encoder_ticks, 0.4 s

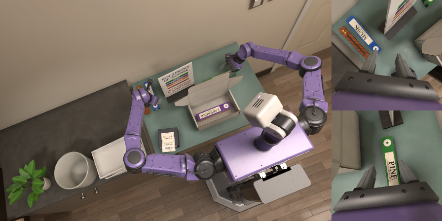R joints 77 40 82 74 107 62 -89, 577 -116 84, 0 63 -78, 100 -1 -1, 60. L joints 122 68 48 98 92 69 -49, 542 338 195, 20 -28 -94, -78 -63 2, 48. Torso joints 820. Base. Camera -43 282 1488, 36 2 -93, -36 -92 -16
2922,2503,2978,2895,3266,2755,1032,60,3433,2819,2590,3165,3096,2834,1486,48,820,0,0,2048

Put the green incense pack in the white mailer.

2911,2471,2981,2860,3268,2747,1024,60,3372,2764,2570,3102,3049,2747,1757,48,820,0,0,2048
